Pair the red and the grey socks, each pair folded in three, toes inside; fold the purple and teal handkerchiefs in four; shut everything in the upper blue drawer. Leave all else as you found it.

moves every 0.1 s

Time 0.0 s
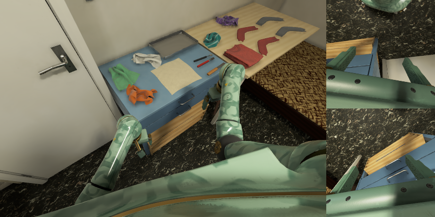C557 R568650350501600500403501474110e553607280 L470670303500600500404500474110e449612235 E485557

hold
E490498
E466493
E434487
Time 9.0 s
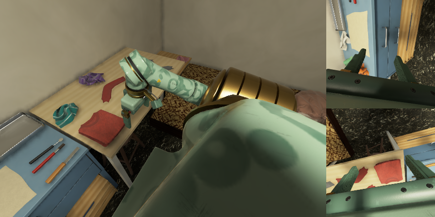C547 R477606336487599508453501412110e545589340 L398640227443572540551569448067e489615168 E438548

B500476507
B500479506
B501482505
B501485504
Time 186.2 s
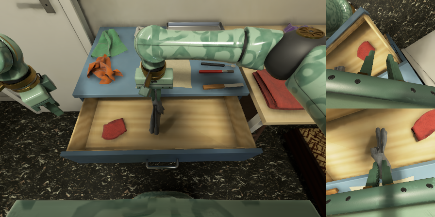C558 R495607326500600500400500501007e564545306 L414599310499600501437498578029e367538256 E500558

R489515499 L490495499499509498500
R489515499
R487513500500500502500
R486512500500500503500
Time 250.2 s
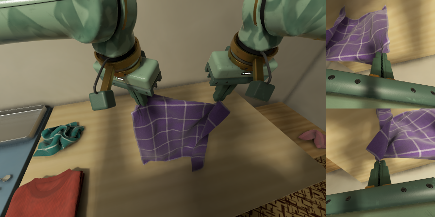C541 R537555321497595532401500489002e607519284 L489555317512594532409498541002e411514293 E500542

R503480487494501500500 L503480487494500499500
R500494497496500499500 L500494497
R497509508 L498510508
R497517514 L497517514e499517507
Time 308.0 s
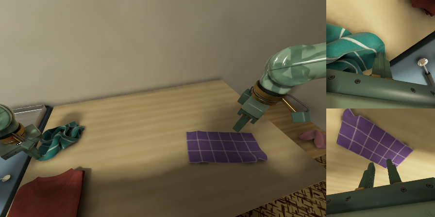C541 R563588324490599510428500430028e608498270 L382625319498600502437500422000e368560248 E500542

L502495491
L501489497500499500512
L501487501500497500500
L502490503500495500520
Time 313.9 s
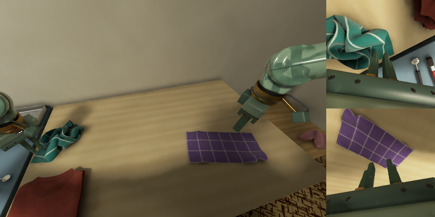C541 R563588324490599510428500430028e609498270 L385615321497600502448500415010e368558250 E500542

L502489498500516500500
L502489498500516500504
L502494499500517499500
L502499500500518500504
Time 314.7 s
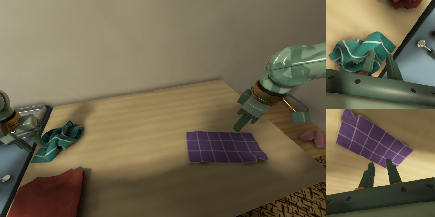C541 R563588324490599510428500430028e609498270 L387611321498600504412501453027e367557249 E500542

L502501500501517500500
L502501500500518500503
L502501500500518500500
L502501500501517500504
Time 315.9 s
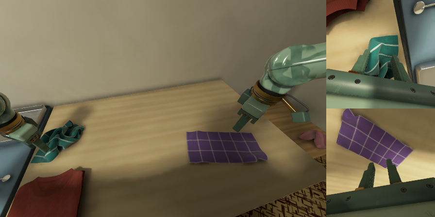C541 R563588324490599510428500430028e609498270 L390613321503600506405500532050e368559248 E500542

L501509499500509500500
L500517499500503500500
L500521500
L500520500
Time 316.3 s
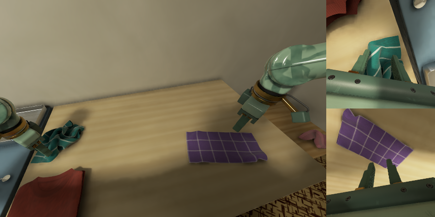C541 R563588324490599510428500430028e609498270 L390620321503600506409500540050e368561248 E500542

L500516499
L500512499
L500506500
L501502500
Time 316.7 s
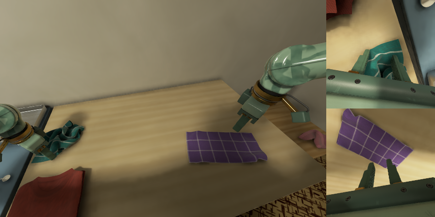C541 R563588324490599510428500430028e609498270 L390625321503600506408500540050e369563248 E500542

hold
L501502499500500500490
L501502499500500500490
hold
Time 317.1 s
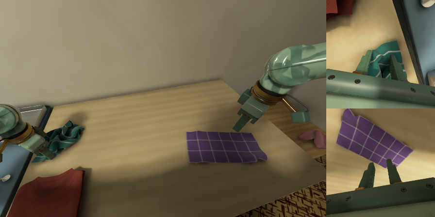C541 R563588324490599510428500430028e608498270 L390625321503600507408500540040e369563248 E500542

L500502500500500500503
L500502499500500500495
hold
hold
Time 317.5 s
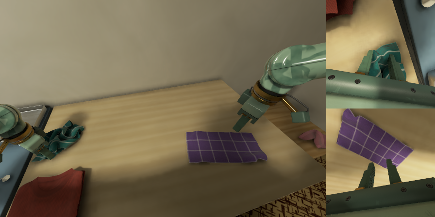C541 R563588324490599510428500430028e608498270 L390625321503600507408500540035e369563248 E500542

hold
L500502500500500500492
hold
L500502499500500500492
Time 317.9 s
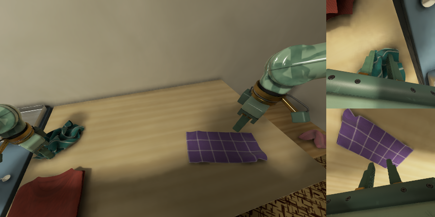C541 R563588324490599510428500430028e608498270 L390625321503600507408500540020e369563248 E500542

hold
hold
L500502500499500500493
hold
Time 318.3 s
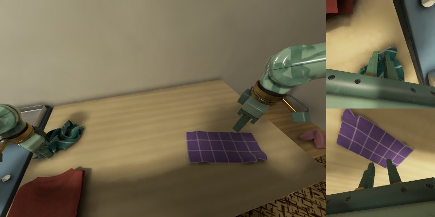C541 R563588324490599510428500430028e608498270 L390625321503600506408500540014e369563248 E500542

hold
L500502499
L500502499500500500494
hold
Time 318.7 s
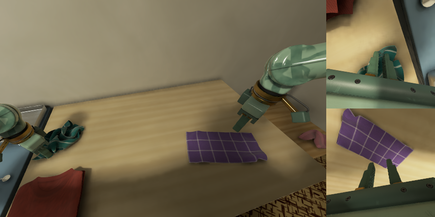C541 R563588324490599510428500430028e608498270 L390625321503600506408500540010e369563248 E500542

hold
hold
L500502499500500500495
hold
L500502499500500500495
L500502499500500500495
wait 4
L502490504503498499500
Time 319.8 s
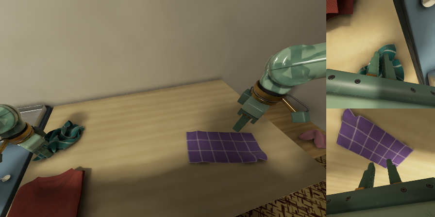C541 R563588324490599510428500430028e608498270 L390624321503600507408500540008e369563248 E500542

L504478508507497498500
L505472510509496497500
L506472509508495497500
L505471510508495497500
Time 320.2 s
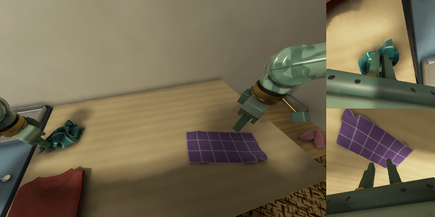C541 R563588324490599510428500430028e609498270 L392613326506598520406499533007e367559246 E500542

L505472510509496496500
L505472510509496496500
L506471510508496497500
L510470512508497498500
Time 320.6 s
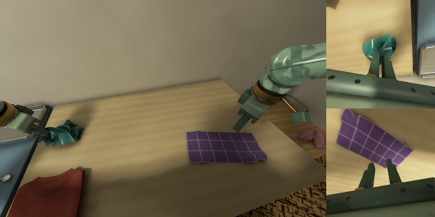C541 R563588324490599510428500430028e609498270 L394602330509594531404500528007e366555244 E500542

L514470513507498498500
L516470513507499498500
L516470514507499498500
L516470514507499498500
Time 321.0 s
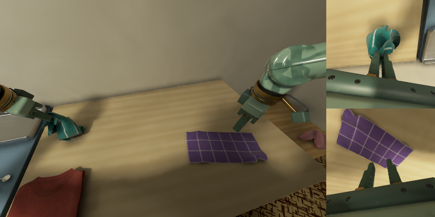C541 R563588324490599510428500430028e609498270 L402587336511590543403500525007e367555248 E500542

L517469514507499498500
L517469514506499498500
L516470513506499498500
L516470513507499498500
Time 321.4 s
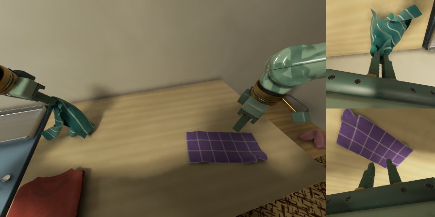C541 R563588324490599510428500430028e609498270 L409573342513585551403500524007e369556255 E500542

L516469513507499499500
L516469514507499499500
L517470514507499498500
L520475513506499498500
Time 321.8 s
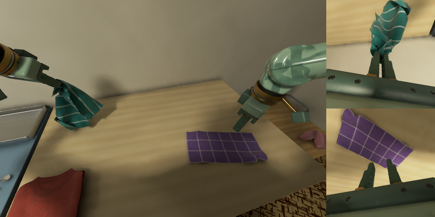C541 R563588324491599510428500430028e609498270 L416560348514579560403500522007e373555263 E500542

L524479513504499499500
L527482513503499500500
L527482513504499500500e518499525
L527482513504500499500
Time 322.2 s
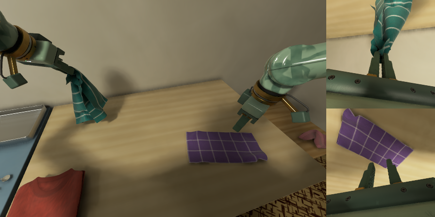C541 R563588324491599510428500430028e608498270 L428552354513576564402500521007e380553274 E500542

L526482513504500499500
L526481513504499499500
L527481512503499499500
L527481512503500499500
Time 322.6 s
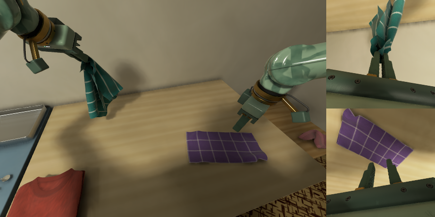C541 R563588324491599510428500430028e609498270 L440544360514573567402500520007e389550284 E500542

L526481513504500500500
L526482513504499500500
L527482513504499499500
L527481512504499499500
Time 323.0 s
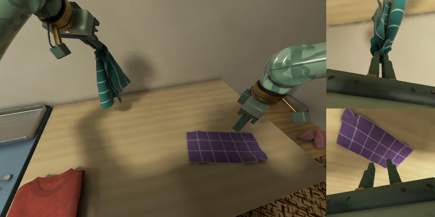C541 R563588324491599510428500430028e608498270 L451537366514569571402500519007e399545292 E500542

L525482511504499499500
L515489507
hold
hold
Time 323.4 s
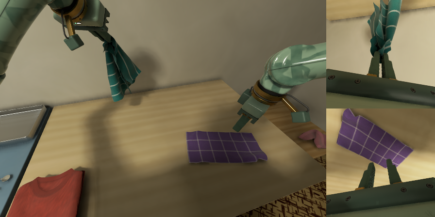C541 R563588324490599510428500430028e609498270 L457533369514567573402500518007e405542295 E500542

hold
hold
L501499499
L500499499
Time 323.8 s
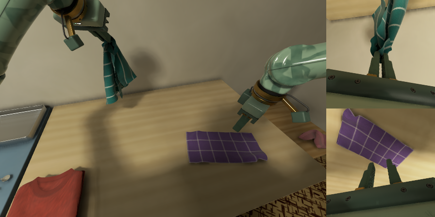C541 R563588324490599510428500430028e609498270 L457533369514567573402500518007e405543295 E500542

hold
hold
hold
hold
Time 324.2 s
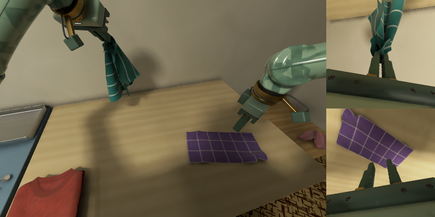C541 R563588324490599510428500430028e609498270 L457533369514567573402500518007e405543295 E500542

hold
hold
hold
hold
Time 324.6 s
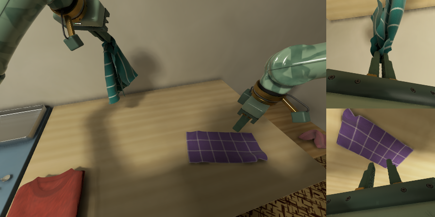C541 R563588324490599510428500430028e609498270 L457533369514567573402500518007e405543295 E500542

hold
hold
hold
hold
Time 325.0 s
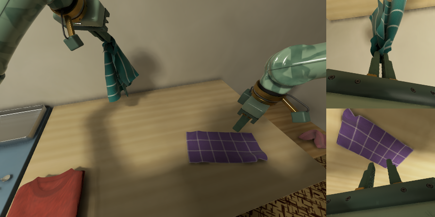C541 R563588324490599510428500430028e609498270 L457533369514567573402500518007e405543295 E500542

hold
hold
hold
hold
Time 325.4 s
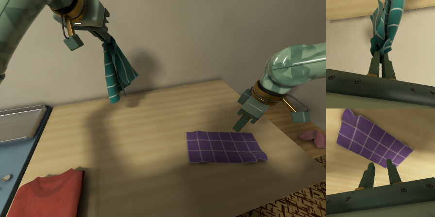C541 R563588324490599510428500430028e609498270 L457533369514567573402500518007e405543295 E500542

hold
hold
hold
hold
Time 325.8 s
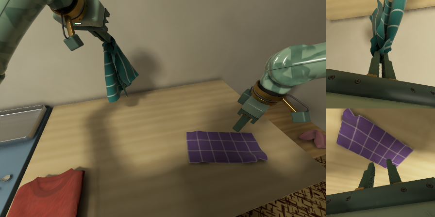C541 R563588324490599510428500430028e609498270 L457533369514567573402500518007e405543295 E500542

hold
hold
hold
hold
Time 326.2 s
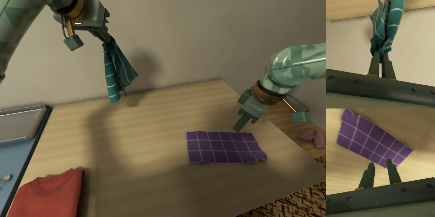C541 R563588324490599510428500430028e609498270 L457533369514567573402500518007e405543295 E500542

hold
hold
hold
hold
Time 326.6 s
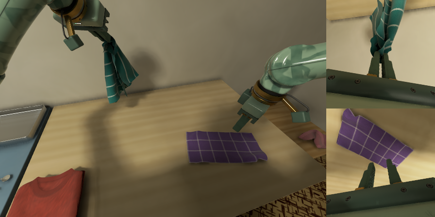C541 R563588324490599510428500430028e609498270 L457533369514567573402500518007e405543295 E500542

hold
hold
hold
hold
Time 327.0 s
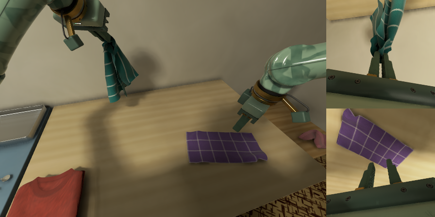C541 R563588324490599510428500430028e609498270 L457533369514567573402500518007e405543295 E500542

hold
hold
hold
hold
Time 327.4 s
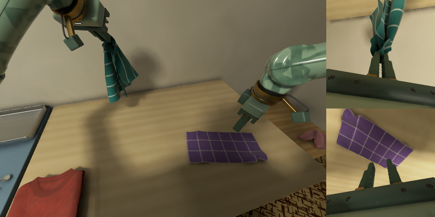C541 R563588324490599510428500430028e609498270 L457533369514567573402500518007e405543295 E500542

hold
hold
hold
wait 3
R501499500
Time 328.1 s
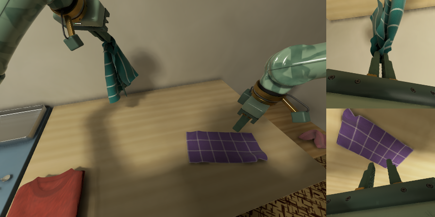C541 R563588324490599510428500430028e609498270 L457533369514567573402500518007e405543295 E500542

R505498500501501501500
R511495501502504502500
R518491501502506504500e513500485
R524488501503508505500e519501478
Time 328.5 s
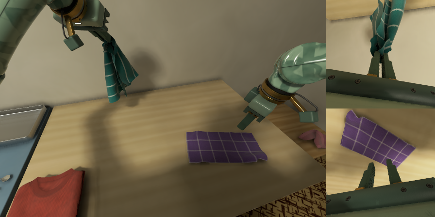C541 R567586325488598512425499434028e613498266 L457533369514567573402500518007e405543295 E500542

R528488500504510507500e523505473
R531489499504511510500e527510468
R532489497505512512500e529516464
R529491495505512514500e530522461
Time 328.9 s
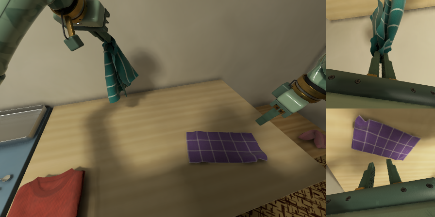C541 R581581325476595522415491447028e624503252 L457533369514567573402500518007e405543295 E500542

R524495493505511517500e529531462
R516499493505511520500e526539465
R506503494505509522500e523548468
R494505497505506523500e519556474
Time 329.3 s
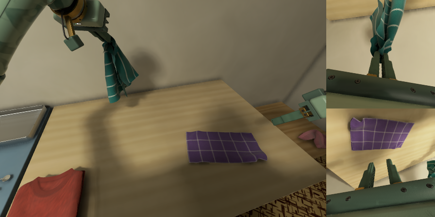C541 R588580322454582535414469459028e636520236 L457533369514567573402500518007e405543295 E500542

R480505500506502525500
R470505505508498525500
R466506513513494521500e499565504
R463506521519491515500e492554516
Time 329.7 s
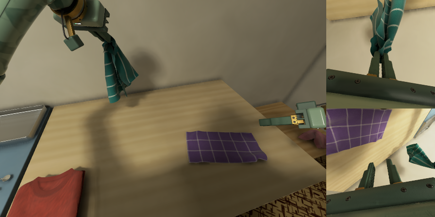C541 R577583325428555542431446452028e639549233 L457533369514567573402500518007e405543295 E500542

R455503526522489511500e486552526
R445501525522487508500e480549535
R437496522523486506500e475540540
R433491517522486505500e472530542
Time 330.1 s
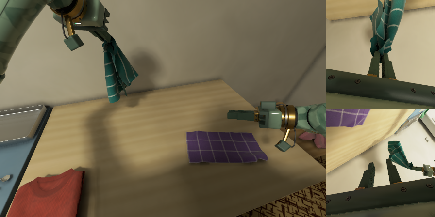C541 R553583335413530540451459423028e630571247 L457533369514567573402500518007e405543295 E500542

R432487512521486503500e471521542
R434486507520486501500e471513541
R441485503518488501500e473507536
R449486499516490500500e477502530
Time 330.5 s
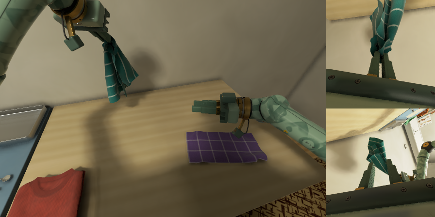C541 R524577339405517527470483406028e618578266 L457533369514567573402500518007e405543295 E500542

R458488497514492499500e480499525
R469491497510493499500e485498519
R480494497506496499500e490498512
R491498498503498500500e496499505
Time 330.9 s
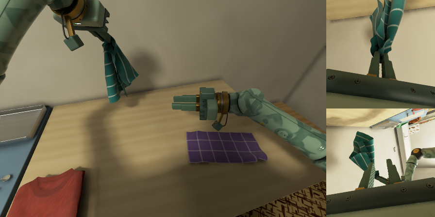C541 R509573338403514519481499402028e610577274 L457533369514567573402500518007e405543295 E500542

R498499499
hold
hold
hold
L500500495
